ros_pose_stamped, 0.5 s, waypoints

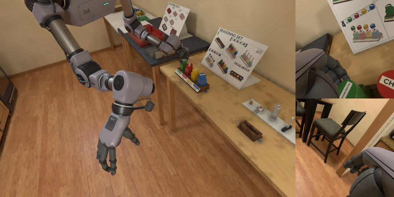R 576 -420 323, 13 -4 -99, -2 -100 3, 96, tips 15 -12 123, 26 105 124, 5 106 125, -16 106 122, -40 102 103. L 273 506 107, 0 0 -100, -11 -99 0, 41, tips 15 -15 124, 23 -71 125, 5 -70 126, -11 -40 66, -27 -38 59. Base. Camera 872 -585 809, -53 55 -64, 79 60 -13
right_pose: {position: {x: 0.5761, y: -0.4197, z: 0.3233}, orientation: {x: 0.998, y: -0.011, z: 0.066, w: 0.017}}
right_gripper: {position: 0.0960}
right_thumb: {thumb_x: 0.0150, thumb_y: -0.0120, thumb_z: 0.1231}
right_index: {index_x: 0.0259, index_y: 0.1054, index_z: 0.1244}
right_middle: {middle_x: 0.0050, middle_y: 0.1063, middle_z: 0.1253}
right_ring: {ring_x: -0.0161, ring_y: 0.1062, ring_z: 0.1217}
right_little: {little_x: -0.0397, little_y: 0.1020, little_z: 0.1032}
left_pose: {position: {x: 0.2727, y: 0.5064, z: 0.1067}, orientation: {x: -0.999, y: 0.054, z: -0.001, w: 0.001}}
left_gripper: {position: 0.0410}
left_thumb: {thumb_x: 0.0147, thumb_y: -0.0145, thumb_z: 0.1240}
left_index: {index_x: 0.0227, index_y: -0.0713, index_z: 0.1254}
left_middle: {middle_x: 0.0050, middle_y: -0.0697, middle_z: 0.1256}
left_ring: {ring_x: -0.0113, ring_y: -0.0397, ring_z: 0.0660}
left_little: {little_x: -0.0271, little_y: -0.0377, little_z: 0.0591}
base: {forward: 0.0000, left: 0.0000, turn_left: 0.000}

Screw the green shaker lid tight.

right_pose: {position: {x: 0.5760, y: -0.4201, z: 0.3235}, orientation: {x: 0.998, y: -0.011, z: 0.066, w: 0.017}}
left_pose: {position: {x: 0.2743, y: 0.5046, z: 0.1059}, orientation: {x: -0.843, y: 0.538, z: -0.002, w: 0.000}}
left_gripper: {position: 0.0219}
left_thumb: {thumb_x: 0.0169, thumb_y: -0.0452, thumb_z: 0.1171}
left_index: {index_x: 0.0217, index_y: -0.0561, index_z: 0.1213}
left_middle: {middle_x: 0.0050, middle_y: -0.0560, middle_z: 0.1199}
left_ring: {ring_x: -0.0113, ring_y: -0.0401, ring_z: 0.0612}
left_little: {little_x: -0.0271, little_y: -0.0377, little_z: 0.0561}
base: {forward: 0.0001, left: 0.0000, turn_left: 0.000}
